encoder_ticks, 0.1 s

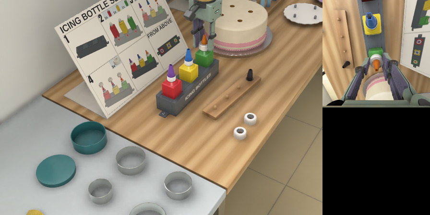R joints 38 110 -86 95 110 -92 156, 734 104 129, 0 0 -100, 99 -15 0, 32. Torso joints 609. Base. Camera 176 1087 869, 45 -60 -66, -82 -56 -5
2484,3298,1065,3129,3299,1005,3826,32,609,0,0,2048

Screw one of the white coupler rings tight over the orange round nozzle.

2484,3298,1065,3129,3299,1005,3826,44,609,0,0,2048
